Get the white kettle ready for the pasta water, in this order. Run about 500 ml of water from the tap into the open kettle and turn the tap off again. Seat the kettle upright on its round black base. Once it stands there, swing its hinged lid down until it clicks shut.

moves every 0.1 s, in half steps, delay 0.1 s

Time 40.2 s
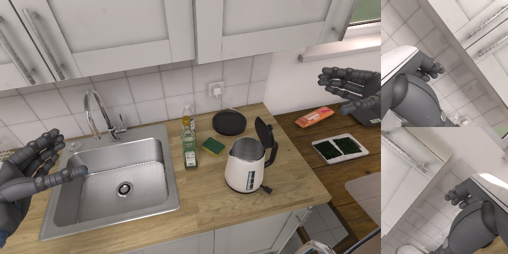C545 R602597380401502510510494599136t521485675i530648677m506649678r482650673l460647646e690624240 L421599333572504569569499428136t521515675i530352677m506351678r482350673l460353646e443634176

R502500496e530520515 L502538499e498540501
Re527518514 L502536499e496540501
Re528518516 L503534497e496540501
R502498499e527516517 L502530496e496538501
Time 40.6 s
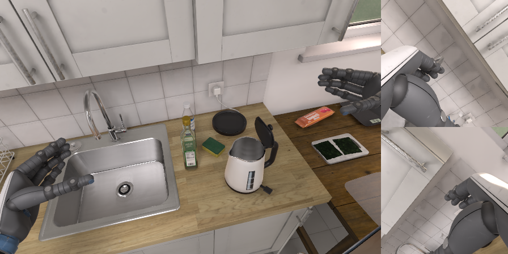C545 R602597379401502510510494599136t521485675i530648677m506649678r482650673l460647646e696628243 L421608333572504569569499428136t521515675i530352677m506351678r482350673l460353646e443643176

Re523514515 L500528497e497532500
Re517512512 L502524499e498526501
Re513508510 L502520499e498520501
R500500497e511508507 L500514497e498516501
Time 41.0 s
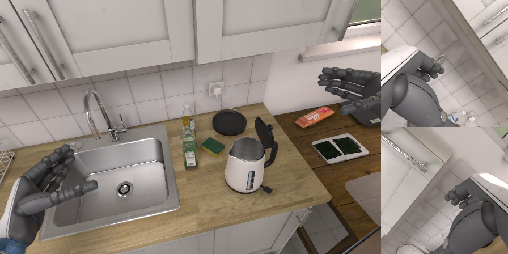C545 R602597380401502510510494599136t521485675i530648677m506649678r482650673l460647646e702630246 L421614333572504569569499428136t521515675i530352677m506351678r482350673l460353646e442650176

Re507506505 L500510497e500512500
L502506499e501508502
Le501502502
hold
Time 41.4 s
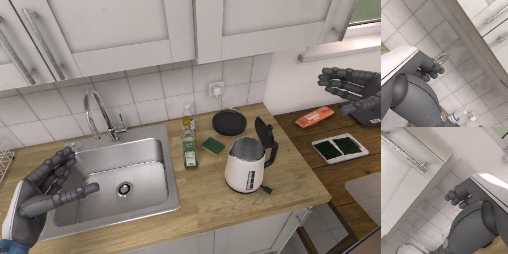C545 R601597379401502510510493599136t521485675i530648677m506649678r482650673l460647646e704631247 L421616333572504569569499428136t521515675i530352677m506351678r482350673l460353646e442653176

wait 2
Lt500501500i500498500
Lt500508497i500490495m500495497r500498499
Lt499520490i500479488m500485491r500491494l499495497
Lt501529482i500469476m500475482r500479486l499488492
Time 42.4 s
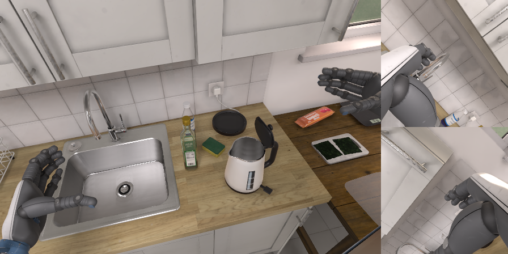C545 R601597380401502510510493599136t521485675i530648677m506649678r482650673l460647646e703631247 L421616333572504569569499428136t522551651i530316649m505317650r482316646l458329626e442653176

Lt500501498l498495494
L503500497t500498501i500504504m500503504r500504504l502506506
L508502501497500503500t500493504i500507507m500507507r500508509l503511511
L516504507492500506500t500491508i500510510m500510510r500511511l502511511
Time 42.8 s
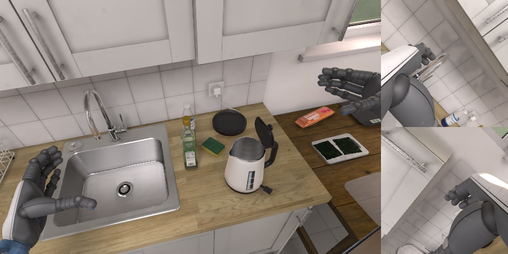C545 R601597380401502510510494599136t521485675i530648677m506649678r482650673l460647646e703631247 L421616333572504569569498428136t521551650i530318650m505317651r482317646l459331628e443653176

L527506514486500508500t500489511i500511510m500511510r500511511l500507506
L536512520480500511500t500489510i500511510m500511510r500511510l499506505
L546518525476500514500t500490507i500511509m500510509r500511509
L551520528475500517500t500491505i500511508m500510508r500511508
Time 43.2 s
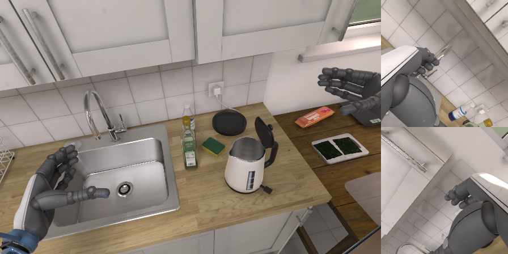C545 R601597379401502510510493599136t521485675i530648677m506649678r482650673l460647646e703631247 L427619337572517568569494428136t521537662i530331664m506331665r482331660l460344640e436648174

L554522529474500519500t500494503i500506504m500505504r500505504
L558526530475500520500t500496502i500505503m500506503r500505503
L562528532474500521500t500498501i500503502m500504502
L567530536472498523500t500496502m500503502r500502501
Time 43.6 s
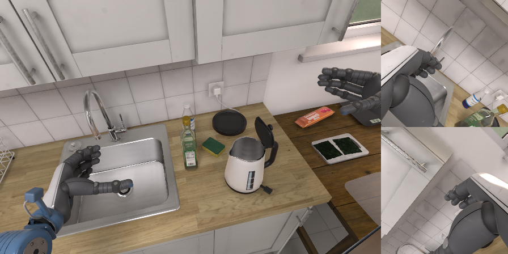C545 R601597380401502510510493599136t521485675i530648677m506649678r482650673l460647646e703631247 L439627344568539562570490429136t521528668i530341670m506340671r482340667l460345640e427644180

L571534538473498524500i500503502m500503502
L578536540473498524500t500504498i500499500m500500501
L584536540474498526500t500499501i500499500
L587536538477496526500t500492503i500503501m500502500
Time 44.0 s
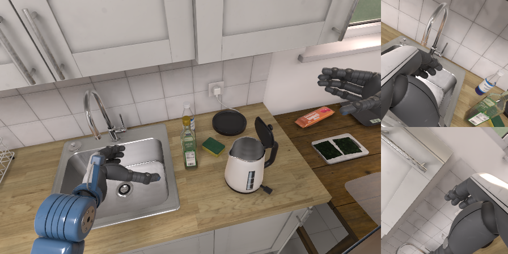C545 R601597380401502510510494599136t521485675i530648677m506649678r482650673l460647646e703631247 L455636352558562553573488433136t521528668i530342671m506342673r482341667l460345640e425647198

L593534536480496524500t500500499i500501501m500500499
L595532531484494521500t500501500
L598526526489492519500t500502500i500498499m500499500
L602522521494492515500
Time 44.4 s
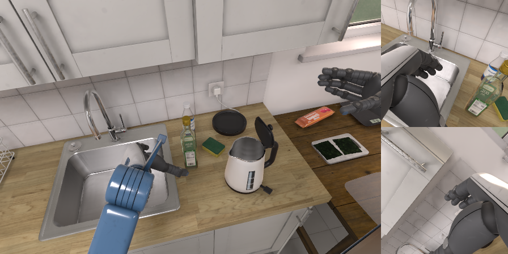C545 R602597380401502510510494599136t521485675i530648677m506649678r482650673l460647646e703631247 L474645360544577546579492439136t521526669i530343672m506342672r482341667l460345640e432655222

L605518516499490511500
L603514510503488507500e579536557
L602512502508486504500e581534540
L601510495511484501500e586534521
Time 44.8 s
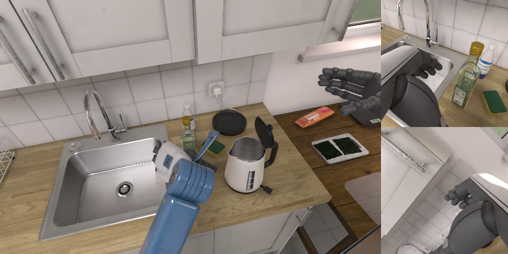C545 R602597380401502510510494599136t521485675i530648677m506649678r482650673l460647646e703631247 L496649363533580550584499446136t521525670i530342671m506342673r482341667l460345640e448664237

L601510491516484497500e591534504
R499498496 L600512486519484495500e589532490
L599518482519484492500e588532478
L598520478522484490500e586526467
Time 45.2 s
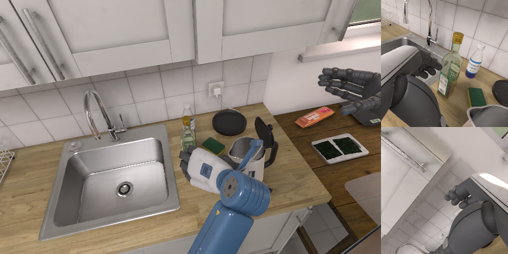C545 R602597380401502510510494599136t521485675i530648677m506649678r482650673l460647646e703631247 L518651362526573563591504458136t521525670i530342671m506342673r482341667l460345640e468671239

L596524476524482488500e584524458
L594528476523484487500e580518456
L582528478521486488500e565514460
L565524481518490491500e549508468
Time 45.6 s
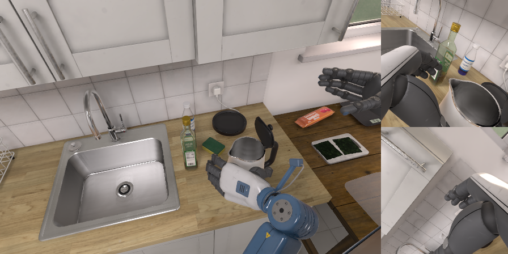C545 R602597380401502510510494599136t521485675i530648677m506649678r482650673l460647646e703631247 L538655358522559578596503471136t521525670i530342671m506342673r482341667l460345640e486676231

L543518486512494493500e532504479
L521510491508496494500e517502489
L508504494
hold
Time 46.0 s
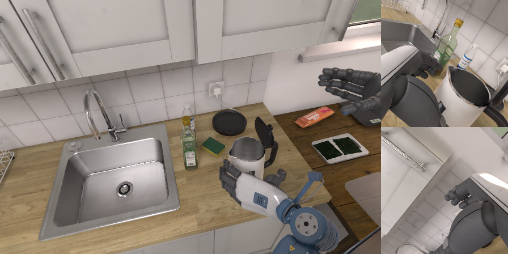C545 R602597380401502510510494599136t521485675i530648677m506649678r482650673l460647646e704631247 L547658357520551584597500477136t521525670i530342671m506342673r482341667l460345640e494678226

hold
hold
hold
L497496497
L496496495
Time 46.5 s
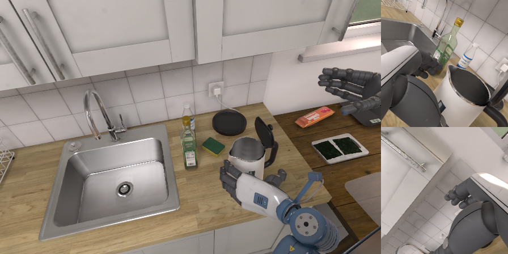C545 R602597380401502510510494599136t521485675i530648677m506649678r482650673l460647646e704631247 L547658357520551583597500476136t521525670i530342671m506342673r482341667l460345640e494678226

hold
hold
hold
L497500503t500497502i500503502m500502502r500502502l500502502
L495502509t500497501i500501500m500501500r500503502
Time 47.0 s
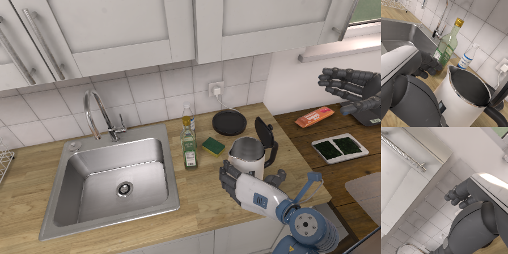C545 R602597380401502510510494599136t521485675i530648677m506649678r482650673l460647646e704631247 L546658356520552583597500476136t521525670i530342671m506342673r482341667l460345640e494678226

L489506519500502500500t500489503i500505502m500503500
L487508528t500499500i500501500m500501500
L488512536t500495501i500503501m500502501e492498525
L492512538t500489503i500506502m500504501e495496529
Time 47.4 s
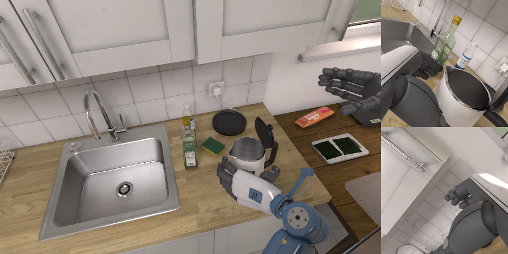C545 R602597380401502510510494599136t521485675i530648677m506649678r482650673l460647646e704631247 L544660362521552583597500476136t521518672i530346673m506345674r482344669l460347642e493677228

L498512535t500484504i500508503m500505501
L503510529t500489503m500503501
L506510523t500514497i500493498m500496500
L506508523t500516497i500494499m500498501r500503502l500502502
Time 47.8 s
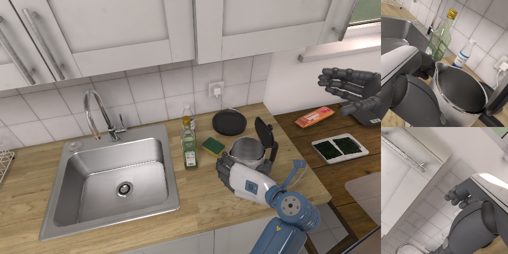C545 R602597380401502510510494599136t521485675i530648677m506649678r482650673l460647646e704631247 L544663370521552583597500476132t521505676i530353676m506349675r482344669l460347642e493677233

L505506522t500515496i500494498m500497500r500500501l501500500
L504506517t500505498r500499500l501500500
L503504510r500499499l500498499
L502502506
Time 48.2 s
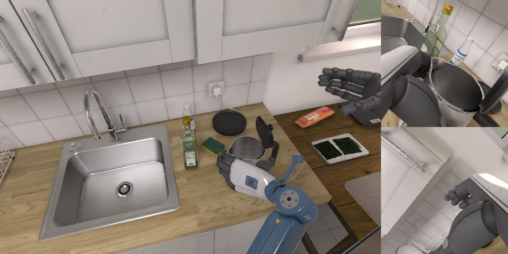C545 R602597380401502510510494599136t521485675i530648677m506649678r482650673l460647646e704631247 L545665375521551583597500476136t521522672i529345673m506345675r482344670l461348643e495676237

Li501500500
L500498497500502500500
Li501500501
hold
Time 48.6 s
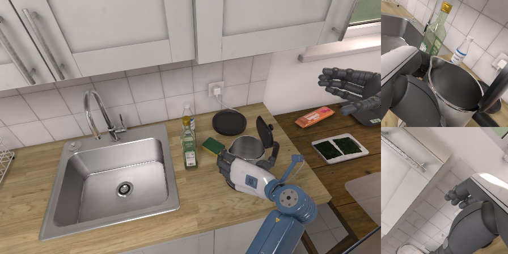C545 R602597380401502510510494599136t521485675i530648677m506649678r482650673l460647646e703631247 L546666375521552583597500475136t521522672i530345673m506345675r482344669l461348643e495676237

Lt500498501i500502501m500502501r500502501l500505503
Lt500495503i500506503m500505503r500505503l500508505
Lt500492504i500508504m500508503r500508503l500508505
Lt500490504i500510504m500510502r500510502l500507504
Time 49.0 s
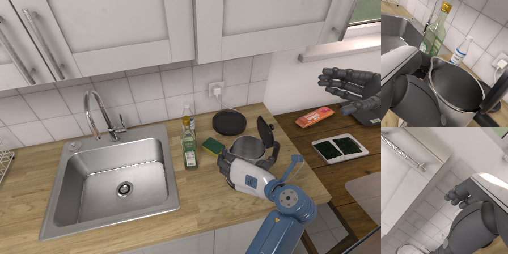C545 R602597380401502510510494599136t521485675i530648677m506649678r482650673l460647646e703631247 L546665375521552583597500475136t521519674i530347675m506349677r482348671l461356647e495676237

Lt500489502i500511502m500511500r500510501l500507504
Lt500501500i500510501m500511500r500510500l500508504
Li500509500m500510500r500510500l500508503
Lt500498501i500498500m500501500r500504500l500499500
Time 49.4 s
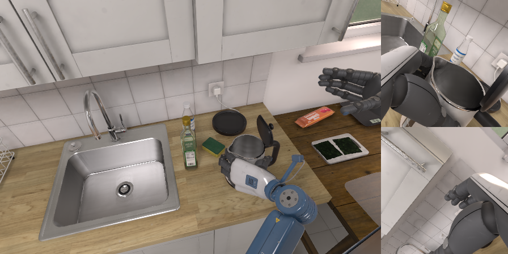C545 R602597380401502510510494599136t521485675i530648677m506649678r482650673l460647646e703631247 L546665375521552583597500475131t521513676i530361678m506361678r482362673l461366652e495676237

Lt500482504i500503501m500502500
Lt500466505i499512502m500505500
Lt501457504i499520502m500510500
Lt501463503m500513500r500508501
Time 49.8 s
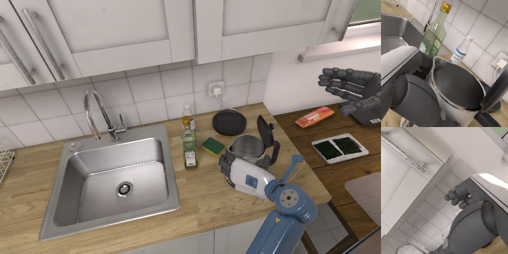C545 R602597380401502510510494599136t521485675i530648677m506649678r482650673l460647646e703631247 L546665375521552583597500475120t521504678i530363679m506361678r482362673l461364651e495676237

Lt501463502i500520502m500515500l500501500
hold
Lt500463502
hold
L499496498
L499492498e499500508
